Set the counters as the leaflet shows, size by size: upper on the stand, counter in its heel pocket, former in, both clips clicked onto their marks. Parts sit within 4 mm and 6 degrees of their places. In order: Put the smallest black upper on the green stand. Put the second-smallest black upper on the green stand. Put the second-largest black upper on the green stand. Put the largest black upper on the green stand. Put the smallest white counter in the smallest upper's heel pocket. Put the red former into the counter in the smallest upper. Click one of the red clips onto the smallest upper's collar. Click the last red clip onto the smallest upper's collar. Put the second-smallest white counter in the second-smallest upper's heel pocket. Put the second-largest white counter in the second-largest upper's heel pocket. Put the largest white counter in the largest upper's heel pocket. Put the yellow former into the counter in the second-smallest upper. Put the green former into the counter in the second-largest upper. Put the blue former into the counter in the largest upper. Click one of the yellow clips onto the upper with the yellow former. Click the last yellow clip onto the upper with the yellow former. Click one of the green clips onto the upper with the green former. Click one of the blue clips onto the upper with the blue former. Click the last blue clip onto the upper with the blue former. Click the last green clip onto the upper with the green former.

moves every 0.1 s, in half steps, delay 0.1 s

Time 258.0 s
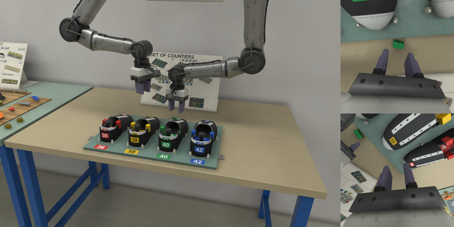C523 R470592528501600500437501422030e394530555 L507620545500600500413500549041e583552523

hold
L501528502502502499500
L501554504502504499500e481504493
L501556502
L499540498500502500500
L501522502
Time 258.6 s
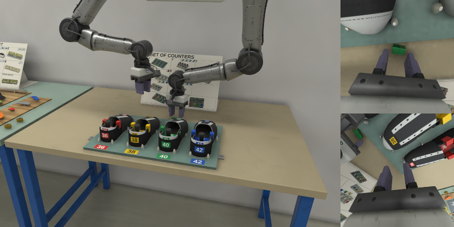C523 R469592528501600500437501422030e394530555 L508629546501600500414501550041e580553522

hold
hold
L500500500500500500460
hold
hold
hold
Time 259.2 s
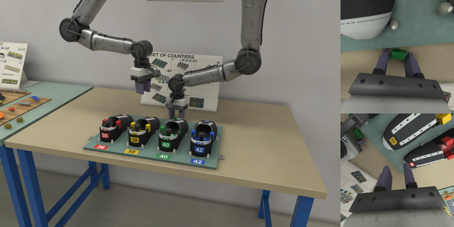C523 R470592528501600500437501422030e394530555 L508631546501600500414501551037e579553522

hold
hold
L500498500
L500490500
L500480500
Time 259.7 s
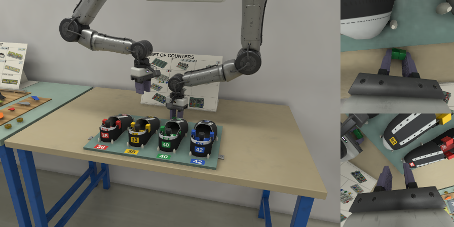C523 R470592528501600500437501422030e394530555 L508631546501600500414501551028e579553522

L502470499
L500462500
L499462498
L499468498
L500480500
